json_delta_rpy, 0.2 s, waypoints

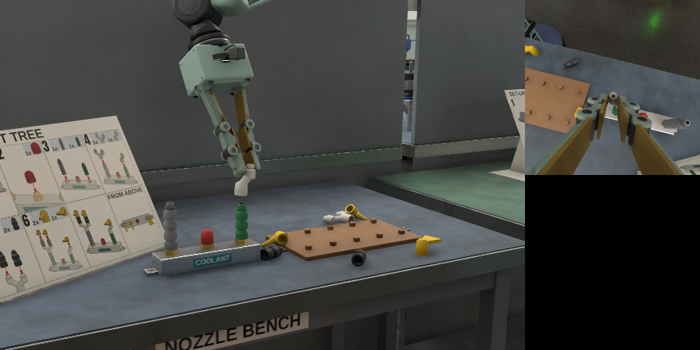R 519 825 993, -49 -7 -87, -12 99 -1, 19. Base. Camera -731 1467 1263, 86 -47 -21, -48 -88 1

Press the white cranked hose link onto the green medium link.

{"arm": {"position": {"x": 0.4, "y": 0.6, "z": -3.2}, "rotation": {"roll": 0.7, "pitch": 0.7, "yaw": -0.3}, "grip": 0.00}, "base": {"forward": 0.0, "left": 0.1, "turn_left": 0.0}}
